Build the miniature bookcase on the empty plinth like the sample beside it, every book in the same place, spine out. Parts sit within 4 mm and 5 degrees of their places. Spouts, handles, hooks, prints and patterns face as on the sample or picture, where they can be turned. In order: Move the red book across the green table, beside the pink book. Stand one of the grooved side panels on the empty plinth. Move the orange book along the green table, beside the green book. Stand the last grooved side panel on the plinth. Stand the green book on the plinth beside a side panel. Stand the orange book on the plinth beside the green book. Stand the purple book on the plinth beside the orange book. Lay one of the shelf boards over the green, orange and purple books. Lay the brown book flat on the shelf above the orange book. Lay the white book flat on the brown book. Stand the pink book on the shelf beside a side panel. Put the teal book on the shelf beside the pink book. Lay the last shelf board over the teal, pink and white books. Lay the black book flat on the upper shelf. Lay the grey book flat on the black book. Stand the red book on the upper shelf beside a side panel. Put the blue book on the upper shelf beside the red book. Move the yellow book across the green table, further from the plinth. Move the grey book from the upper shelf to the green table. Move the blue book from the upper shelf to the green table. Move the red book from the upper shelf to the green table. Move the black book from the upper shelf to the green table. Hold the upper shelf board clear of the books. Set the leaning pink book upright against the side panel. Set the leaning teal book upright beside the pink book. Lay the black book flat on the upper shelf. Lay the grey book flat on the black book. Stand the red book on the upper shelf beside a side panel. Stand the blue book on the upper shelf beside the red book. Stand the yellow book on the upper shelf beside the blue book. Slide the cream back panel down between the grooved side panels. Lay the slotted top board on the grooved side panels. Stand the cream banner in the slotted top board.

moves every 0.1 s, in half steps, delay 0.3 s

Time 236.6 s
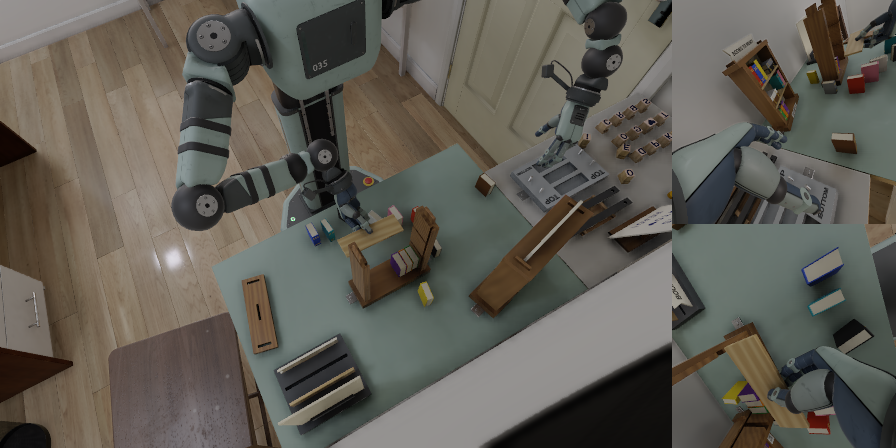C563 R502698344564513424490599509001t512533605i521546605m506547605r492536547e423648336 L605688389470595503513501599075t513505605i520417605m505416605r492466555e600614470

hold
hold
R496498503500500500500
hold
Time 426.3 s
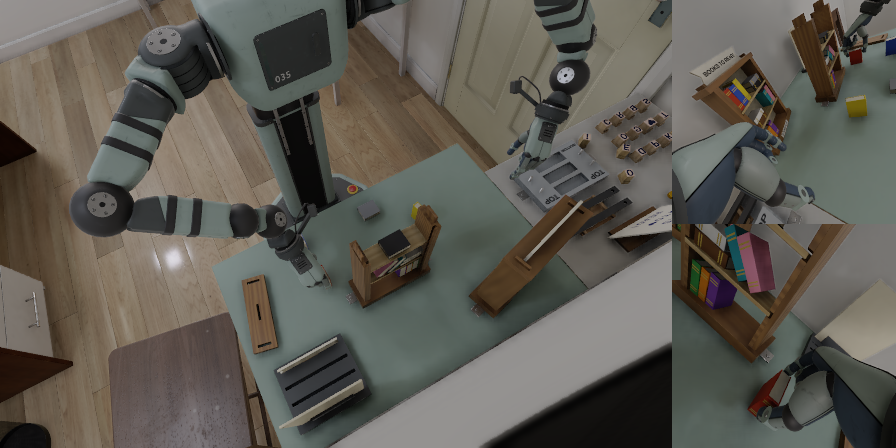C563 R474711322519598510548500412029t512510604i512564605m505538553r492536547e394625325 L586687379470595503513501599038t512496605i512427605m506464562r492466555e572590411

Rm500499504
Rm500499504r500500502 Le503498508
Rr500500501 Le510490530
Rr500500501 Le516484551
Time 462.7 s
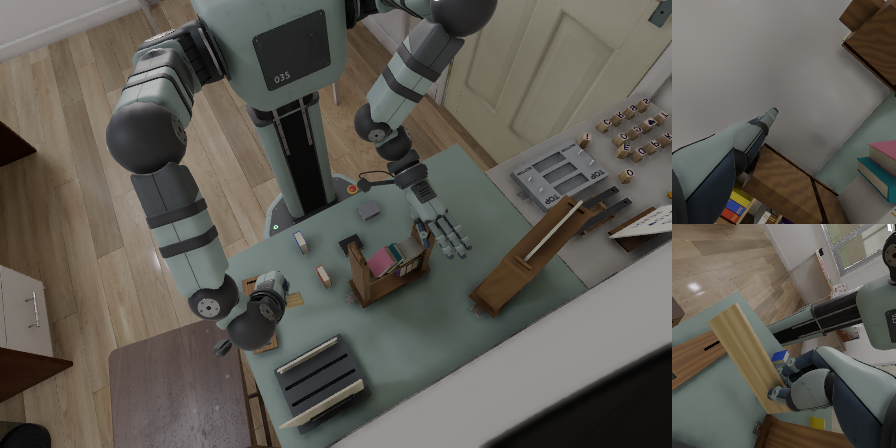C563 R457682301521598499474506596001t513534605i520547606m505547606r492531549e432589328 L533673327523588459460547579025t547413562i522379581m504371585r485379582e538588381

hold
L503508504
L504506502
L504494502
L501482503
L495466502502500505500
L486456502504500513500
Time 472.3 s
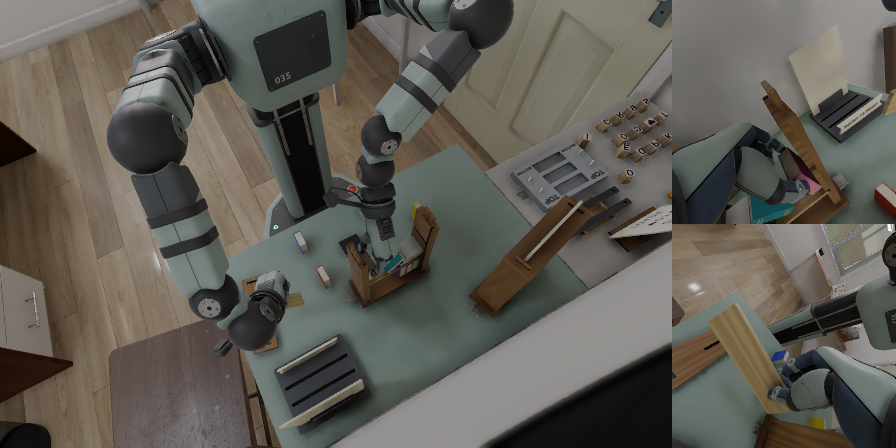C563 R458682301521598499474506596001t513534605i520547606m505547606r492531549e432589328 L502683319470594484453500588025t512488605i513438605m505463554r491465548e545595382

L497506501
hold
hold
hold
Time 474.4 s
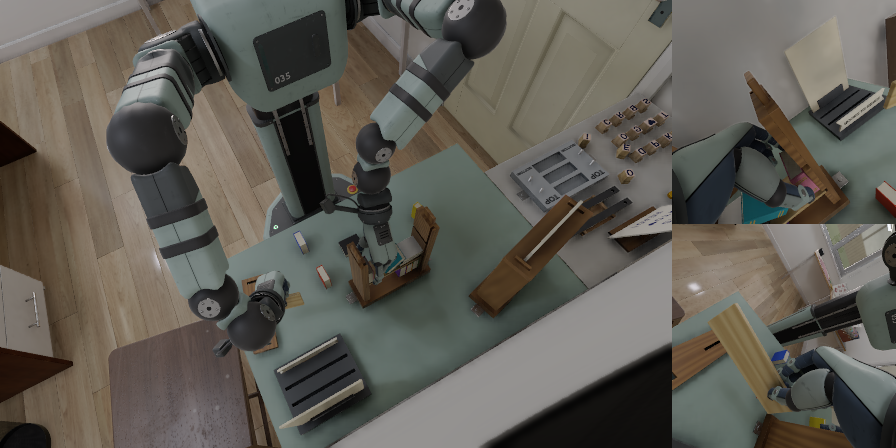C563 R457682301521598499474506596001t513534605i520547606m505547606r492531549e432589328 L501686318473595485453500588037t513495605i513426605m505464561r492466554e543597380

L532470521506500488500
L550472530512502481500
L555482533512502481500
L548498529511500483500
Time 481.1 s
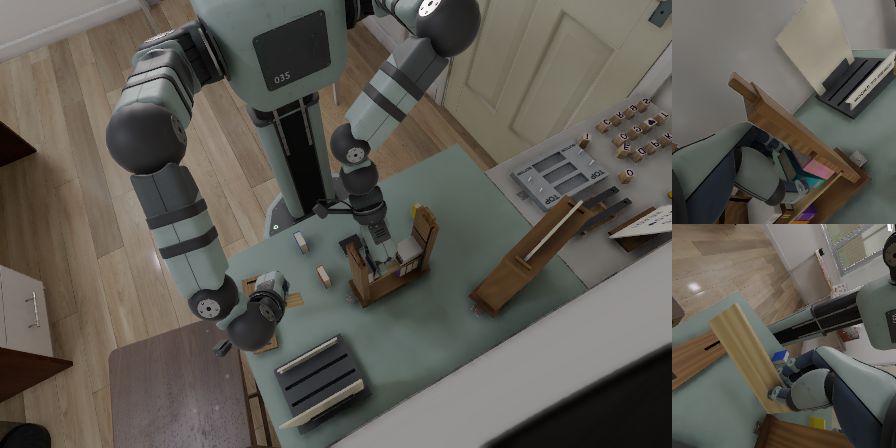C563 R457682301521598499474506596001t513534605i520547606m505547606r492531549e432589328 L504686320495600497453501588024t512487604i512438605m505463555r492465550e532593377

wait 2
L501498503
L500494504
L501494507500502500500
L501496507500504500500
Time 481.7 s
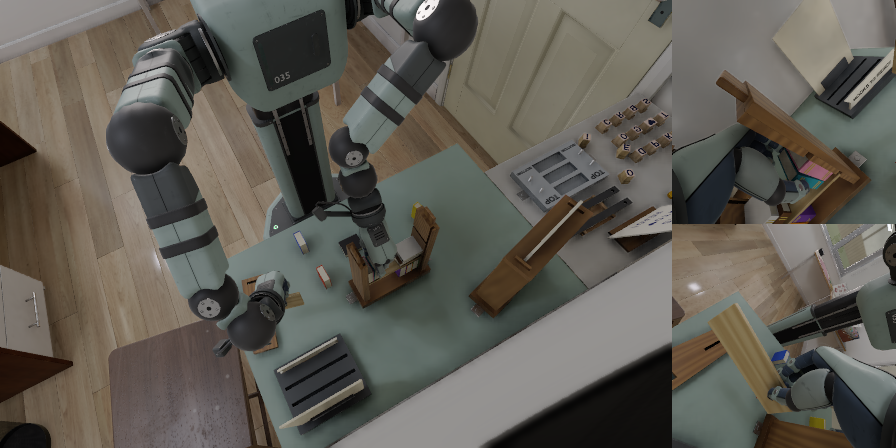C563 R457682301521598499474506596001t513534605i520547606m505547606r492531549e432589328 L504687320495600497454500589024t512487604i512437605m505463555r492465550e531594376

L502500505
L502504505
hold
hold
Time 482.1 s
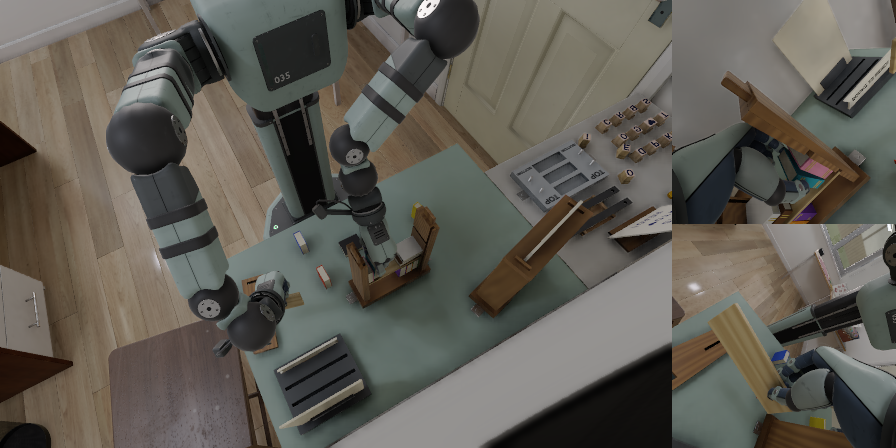C563 R457682301521598499474506596001t513534605i520547606m505547606r492531549e432589328 L504686321495600497454500589024t512487604i512437605m505463555r492465550e532593377

hold
Lt500497500i500503500
Lt500501500i500501500
Li500499500
Lt500501500
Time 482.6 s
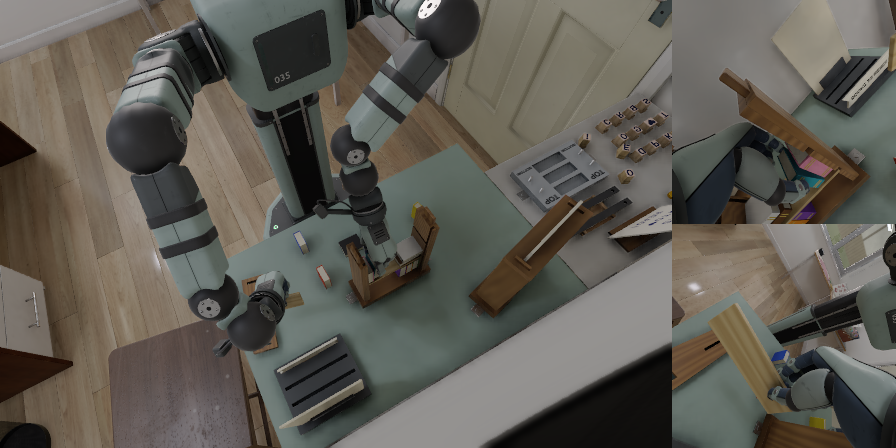C563 R457682301521598499474506596001t513534605i520547606m505547606r492531549e432589328 L504687321495600497455500589024t512487604i512437605m505463555r492465550e532593377

Lt500501500i500499500
Lt500502500i500499500
Lt500505500i500495500
Lt500507500i500491500m500501503r500501503
Lt501505500m500500505r500501504
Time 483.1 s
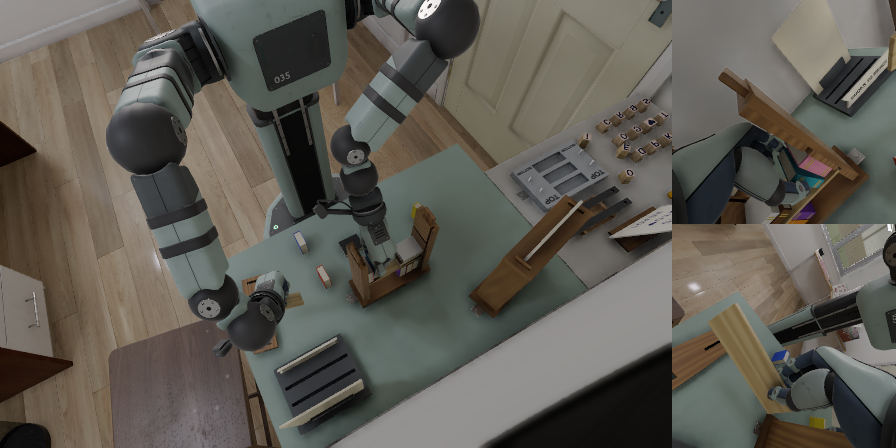C563 R457682301521598499474506596001t513534605i520547606m505547606r492531549e432589328 L504687321495600497455500589027t512489604i512436605m505463555r492465550e532593377

Lm500500505r500501504
Li501498500m500500504
Lr500500502
L501492503
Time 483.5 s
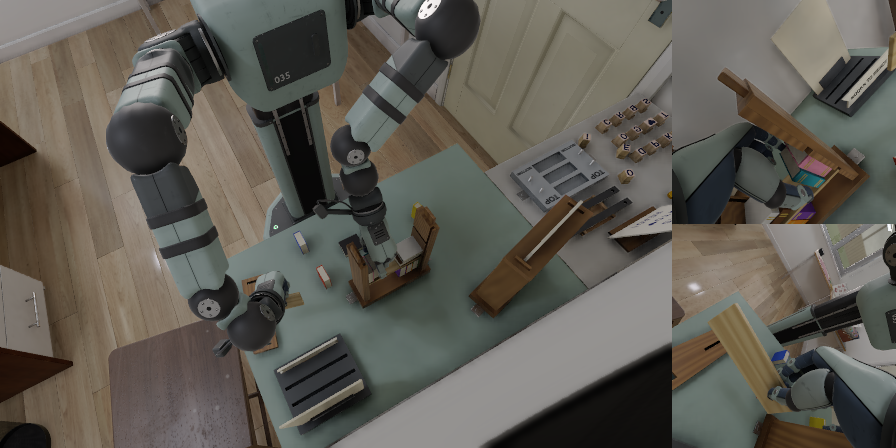C563 R457682301521598499474506596001t513534605i520547606m505547606r492531549e432589328 L504687321495600497455500589037t512495604i512427605m505463559r492466553e532593377

L501482503m500500501
L508474506501500498500
L518470509504500493500
L532472516509500482500
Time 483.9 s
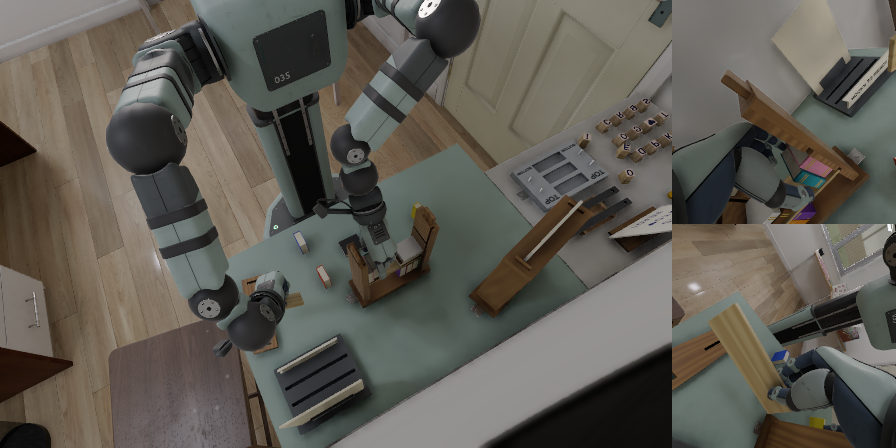C563 R457682301521598499474506596001t513534605i520547606m505547606r492531549e432589328 L504686321495600497455500589038t513495604i513426605m505464562r492466555e532593377

L550478526515500472500e487484503
L555490528516498468500
L549504527515498472500
L535514520511500479500
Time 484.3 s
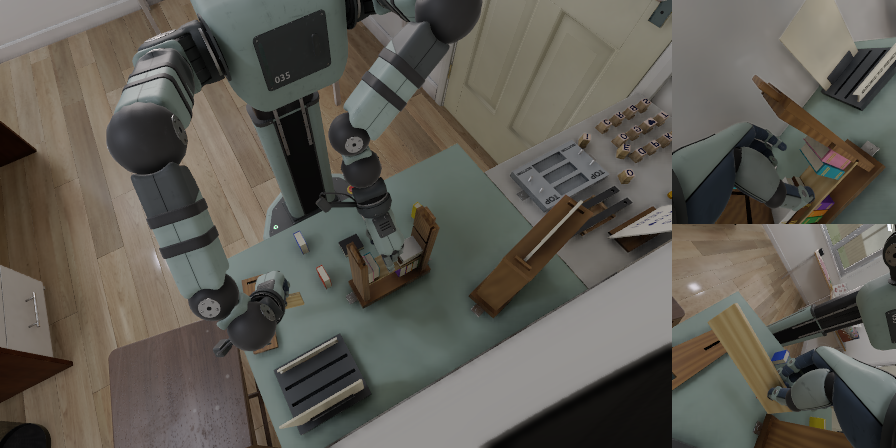C563 R457682301521598499474506596001t513534605i520547606m505547606r492531549e432589328 L508681323502600501455500589038t513495604i513426605m505463562r492466556e532588378

L517522511505500489500
L506520505
L503510504
hold
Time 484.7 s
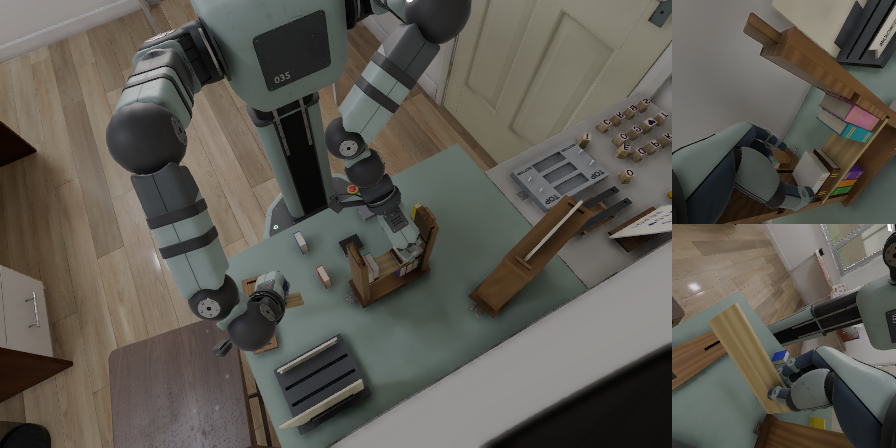C563 R457682301521598499474506596001t513534605i520547606m505547606r492531549e432589328 L520682328523597512455500589038t513495604i513426605m505463562r492466556e528587378

hold
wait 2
L501504503
L501512503499500497500
L501522503
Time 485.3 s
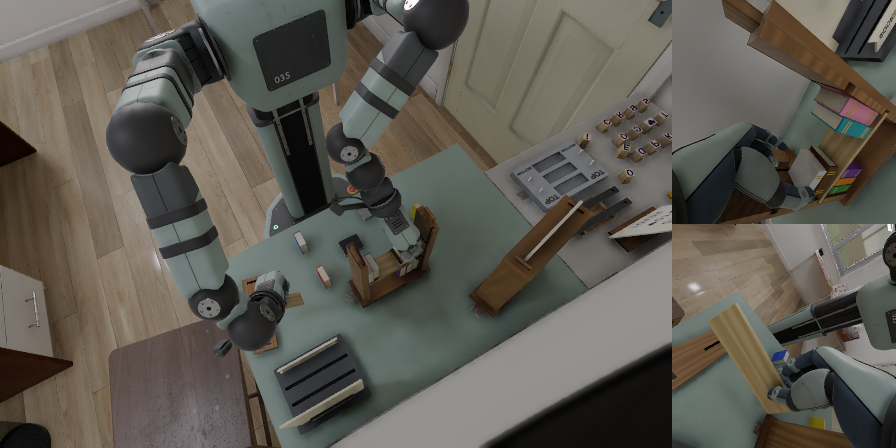C563 R457682301521598499474506596001t513534605i520547606m505547606r492531549e432589328 L520684328523596512454500589038t513495604i513426605m505463562r492466556e527589377

L501528503
L500524504
L500516504
hold
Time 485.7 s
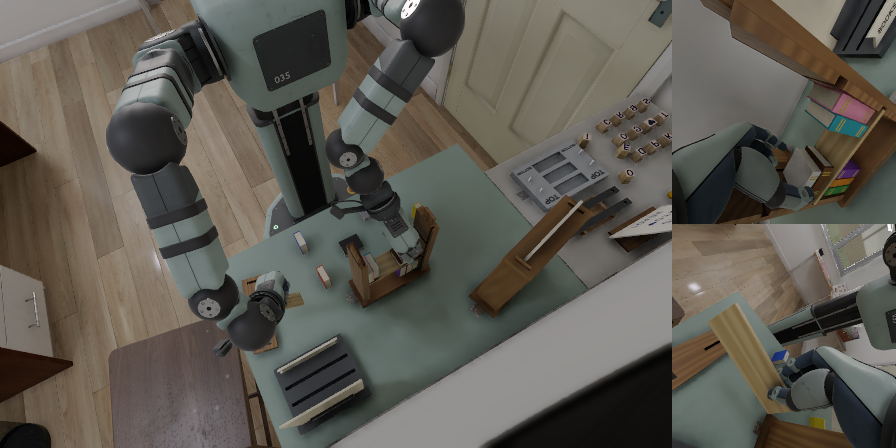C563 R457682301521598499474506596001t513534605i520547606m505547606r492531549e432589328 L520687328525596512454500589038t513495604i513426605m505463562r492466556e526591376

hold
hold
Lt500496500i500503500
Lt500495500i500505500
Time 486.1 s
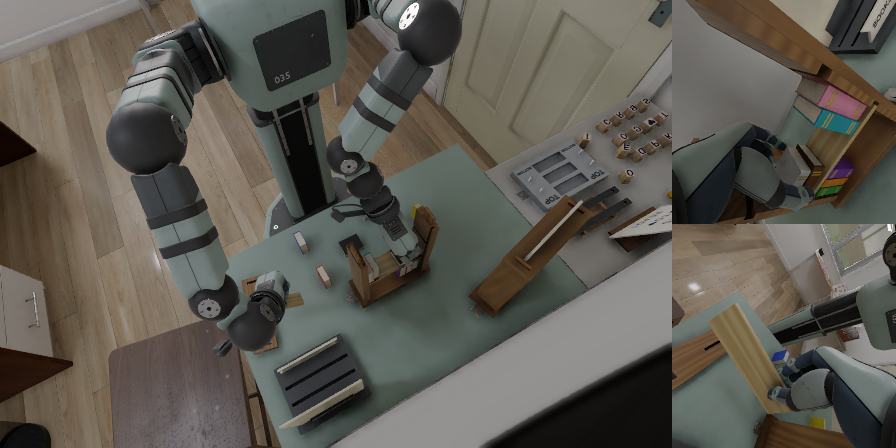C563 R457682301521598499474506596001t513534605i520547606m505547606r492531549e432589328 L520691328525596512454500589038t513495604i513426605m505463562r492466556e526594374

Lt500495500
Lt500495500i500505500
Lt500496500i500505500
Lt500496500i500505500
Lt500496500i500505500
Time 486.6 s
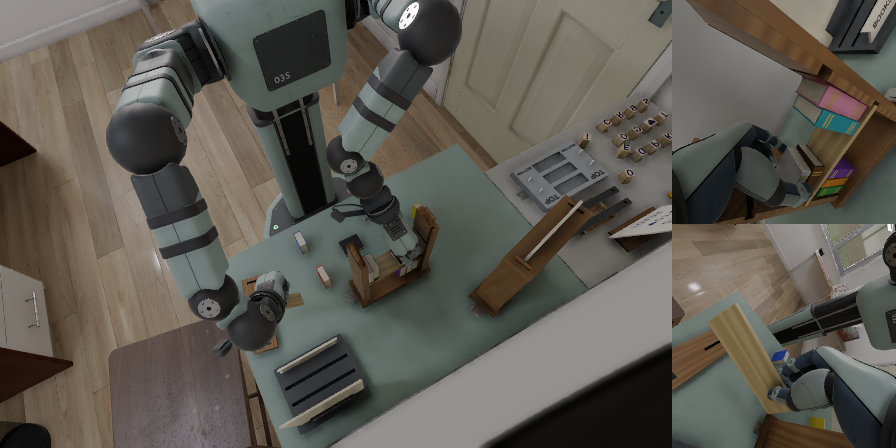C563 R457682301521598499474506596001t513534605i520547606m505547606r492531549e432589328 L520691328525596512454500589031t513491604i513431605m505463562r492466556e526594375

Lt500496500i500505500
Lt500499500i500502500
L501500503t500494499i500506499m500500499r500500499
Lt500489499i501511498m500500497r500500497
Lt500487498i501512497
Lt501486498i502513498m500500497
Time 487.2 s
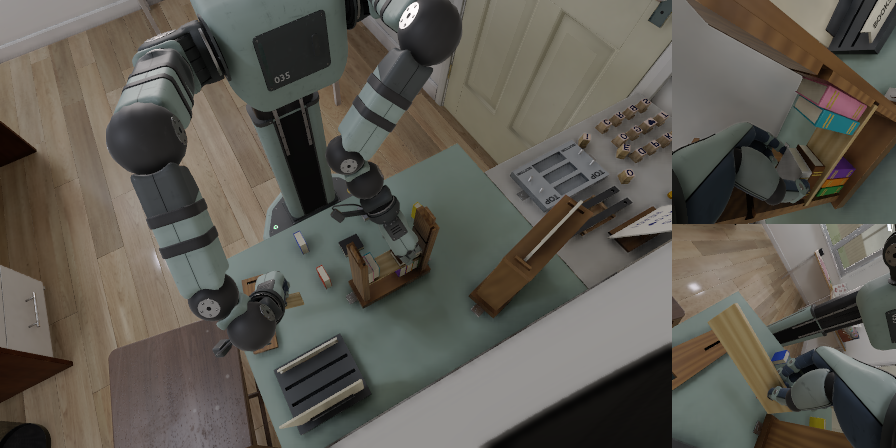C563 R457682301521598499474506596001t513534605i520547606m505547606r492531549e432589328 L520691328525596512454500589024t513487604i513436605m505463562r492466555e526594375

Lm500500497r500500498
Li501513498r500500498
Lm500500497r500500498
hold
Lm500500498r500500498
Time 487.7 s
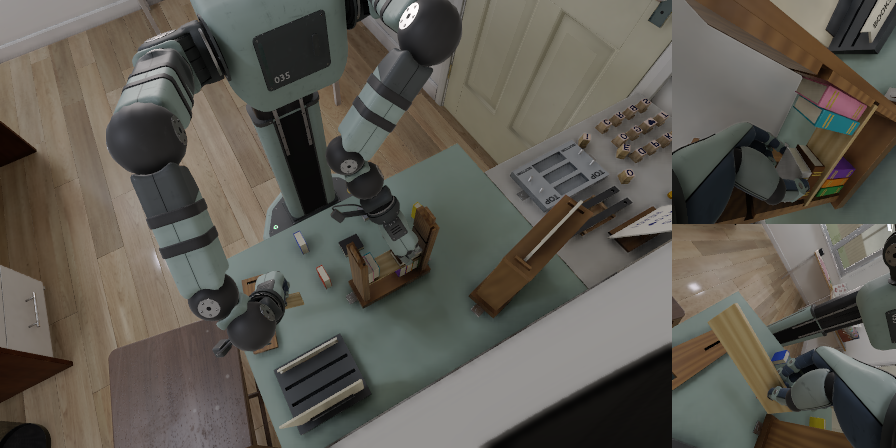C563 R457682301521598499474506596001t513534605i520547606m505547606r492531549e432589328 L520691328525596512454500589023t513486604i513437605m505463558r492466552e526594375

Lm500500498
hold
Lm500499498r500499498
L503500504
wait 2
L503496504r500499499
L502494501
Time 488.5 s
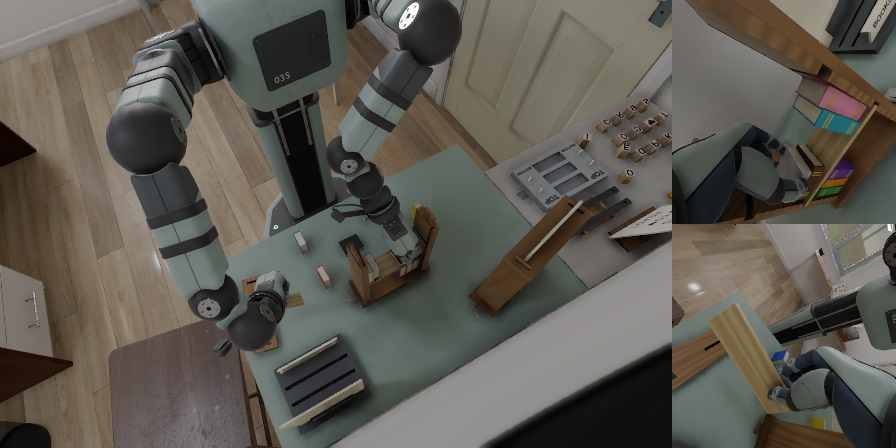C563 R457682301521598499474506596001t513534605i520547606m505547606r492531549e432589328 L520691328525596512454500589023t513486604i512437605m505462553r492465548e526594375

L498494499499500497500
L494496499
L493500501
L495502502
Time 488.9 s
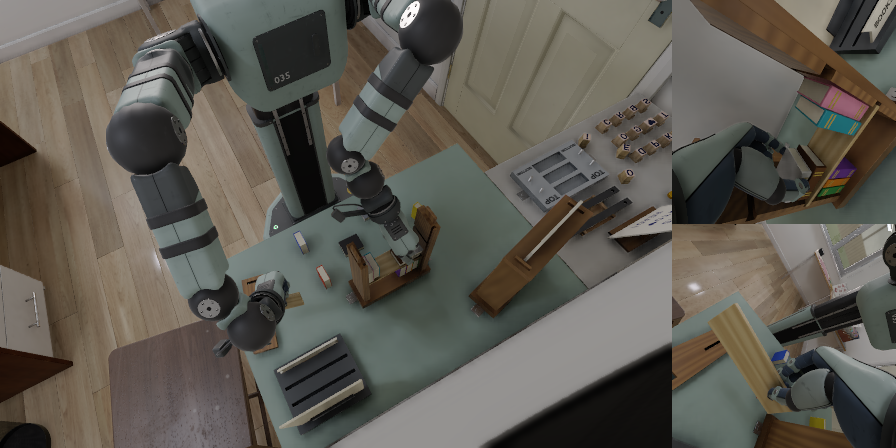C563 R457682301521598499474506596001t513534605i520547606m505547606r492531549e432589328 L520690328525596512454501589023t513486604i512437605m505462553r492464547e526594375

L499502502
hold
hold
hold
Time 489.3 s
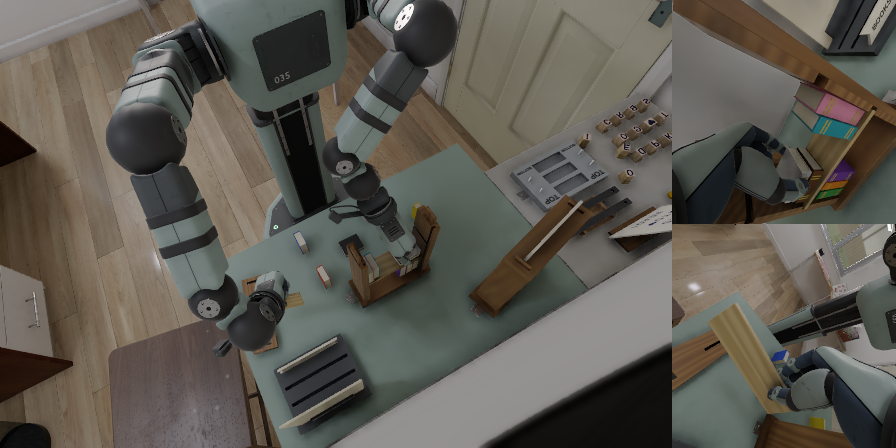C563 R457682301521598499474506596001t513534605i520547606m505547606r492531549e432589328 L519690328526596512454501589023t513486604i512437605m505462553r492464547e524594374

hold
Lt500493499i501507499
Lt499500500i500501500
Lt500501500i500499500
hold
Lt500501500i500499500
Li500499500
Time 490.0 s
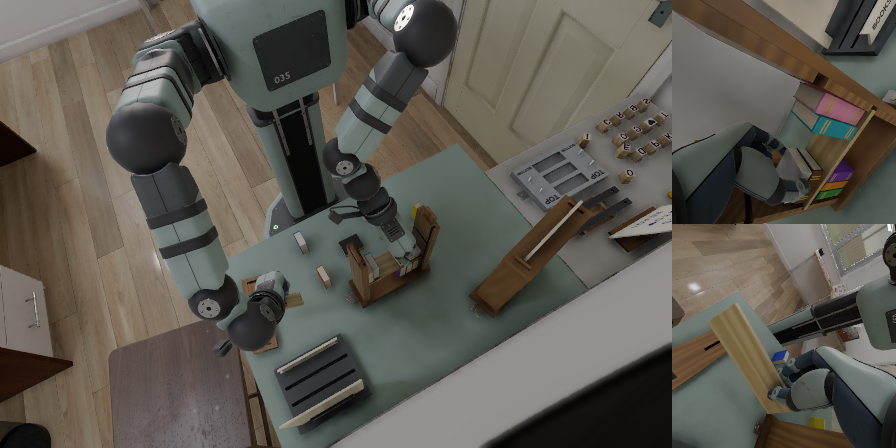C563 R457682301521598499474506596001t513534605i520547606m505547606r492531549e432589328 L519691328526596512454501589025t513487604i512437606m505462553r492464547e524594374

Lt500505500i500495500
Lt500507500i500491500m500501504r500501504
Lm500500505
Lm500500505r500500505
Lm500500505r500501505
Lm500501504
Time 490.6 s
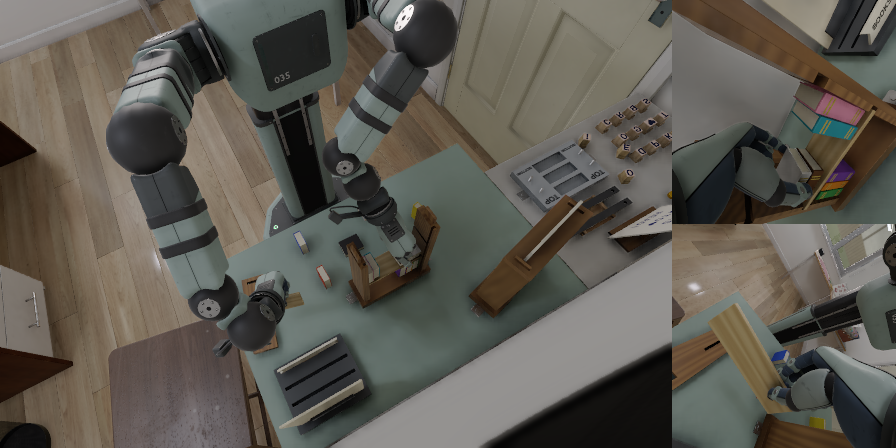C563 R457682301521598499474506596001t513534605i520547606m505547606r492531549e432589328 L519691328526596512454501589034t513493605i512429606m505463555r492465549e524594374

L500492504m500501503r500501503
L500480504m500500502
L504456502499500502500
L507430499500502504500
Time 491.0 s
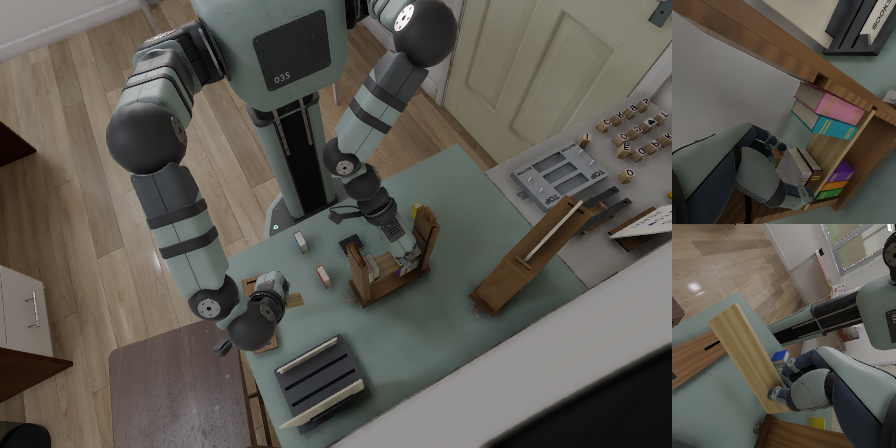C563 R457682301521598499474506596001t513534605i520547606m505547606r492531549e432589328 L519691328526596512454501589038t512495605i512426606m505463560r492466554e524594374

L513406496499506506500e542440537
L519388494497510510500
L526384498496510512500
L536386505495510513500
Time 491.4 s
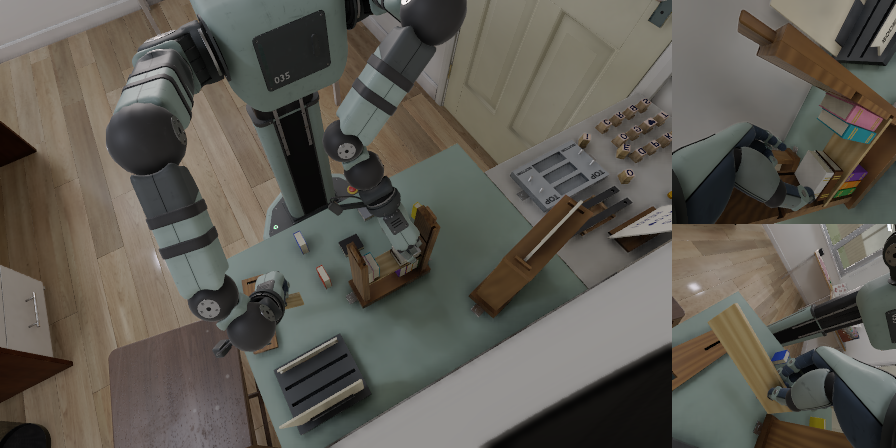C563 R457682301521598500474506596001t513534605i520547606m505547606r492531549e432589328 L520679327524596511456500590038t513496605i512426606m505463562r492466555e526587377

L548408520494510515500
L564436537492508516500
L580470554488506519500e611508599
L592502570486506518500e622538612
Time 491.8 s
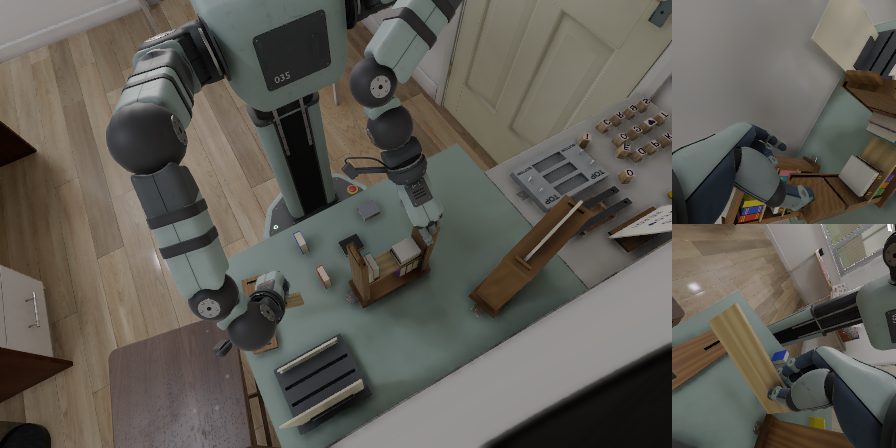C563 R457682301521598499474506596001t513534605i520547606m505547606r492531549e432589328 L526654327516599506463500593038t513496605i512426606m505463562r492466555e539572391

L596526581488508519500
L590542580491512518500
L584552577495518518500
L582560576498520517500
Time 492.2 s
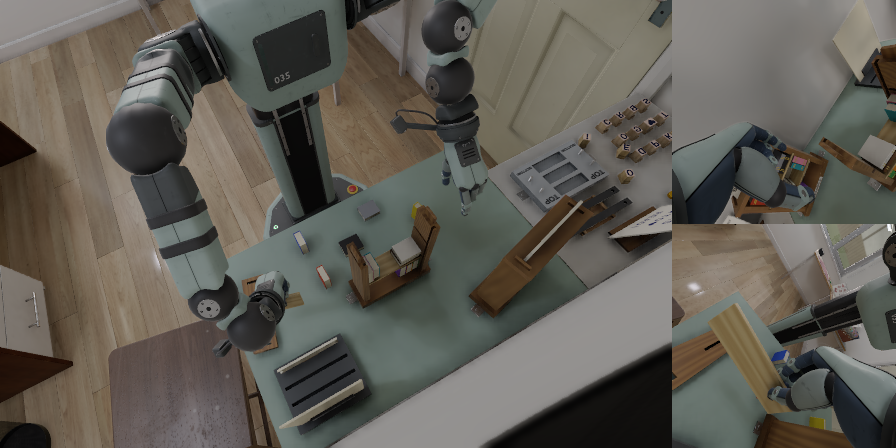C563 R457682301521598500474506596001t513534605i520547606m505547606r492531549e432589328 L544650339502600497468503595038t513496605i512426606m505463562r492466555e562572414

L579564574499522515500
L579568574501526516500
L575568572501528516500
L574570571502528514500
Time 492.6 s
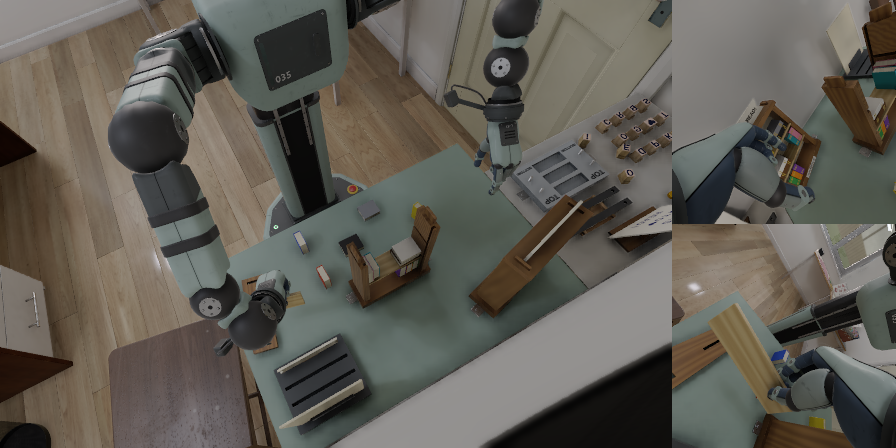C563 R458682301521598499474506596001t513534605i520547606m505547606r492531549e432589328 L562663356488599495481503598038t513496605i512426606m505463562r492466555e580591443

L566566565503526513500
L557558556502524510500
L542544542501518507500
L525526526503512504500
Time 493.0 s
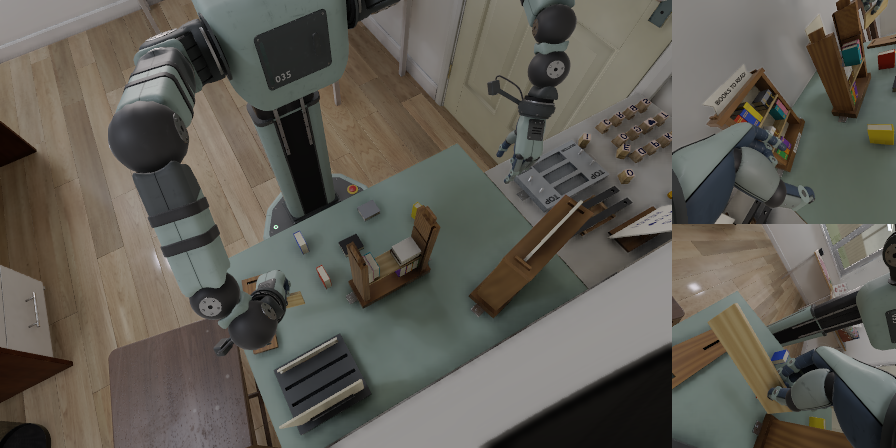C563 R458682301521598499474506596001t513534605i520547606m505547606r492531549e432589328 L578678371475597499501501600038t513496605i512426606m505463562r492466555e582607460

L512512515502508501500
L502502505
hold
hold
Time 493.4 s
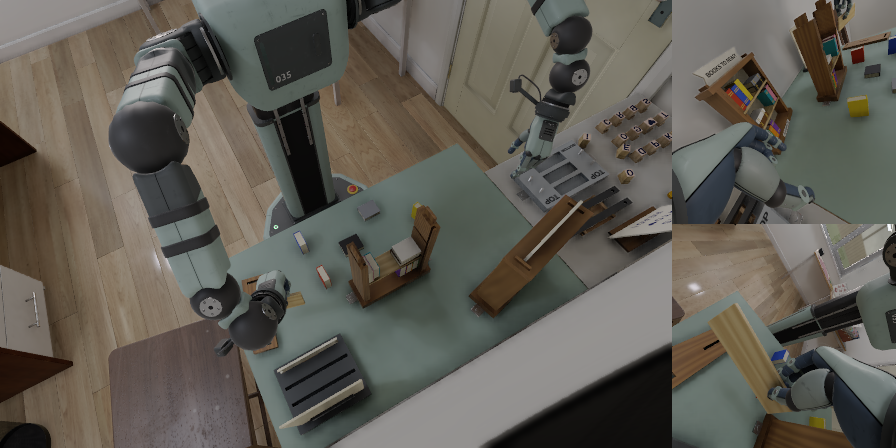C563 R458682301521598499474506596001t513534605i520547606m505547606r492531549e432589328 L586687379470595504513500599038t513496605i512426606m505463562r492466555e582610460

hold
hold
L496498500
L494496499
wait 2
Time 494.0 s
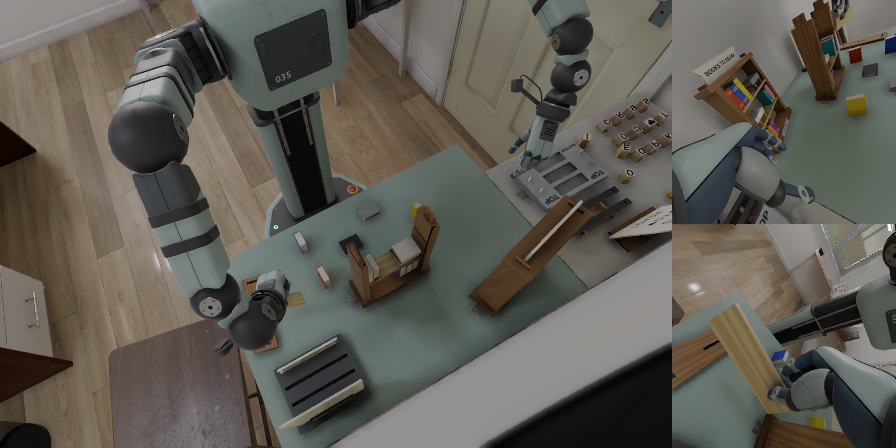C563 R458682301521598499474506596001t513534605i520547606m505547606r492531549e432589328 L587687380471595504514501599038t513496605i512426606m505463562r492466555e582610459

hold
Lt502499500i501498500
Lt521487500i502491499m500500510r500501504
Lt541467492i504473492m498483534r499497522
Lt545447477i506466485m498441541r496467544
Lt524436463i507468482m499414516r494423531
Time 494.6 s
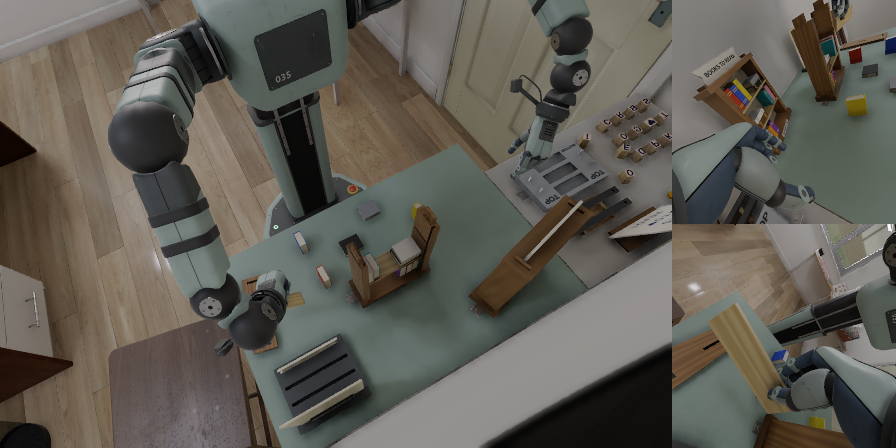C563 R458682301521598499474506596001t513534605i520547606m505547606r492531549e432589328 L586687379471595504514500599038t513495605i512426606m505463562r492466555e582609459

Lt496444463i506481486m500427494r495416505
Lt485465476i504491493r497440483
Lt490486490i502493493m500487490
Lt494495497m500494494r500494493
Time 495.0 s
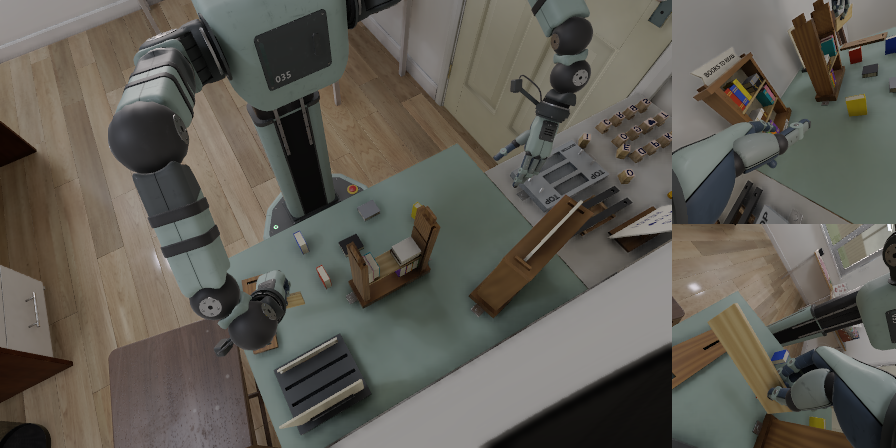C563 R458682301521598499474506596001t513534605i520547606m505547606r492531549e432589328 L586687379471595504514500599032t564438579i519389590m503398603r487419602e582609459

L492496498t496498499m500495495
L484490492498498499500t496498501
L472482481496496498500
L450472466492494498500t499500500
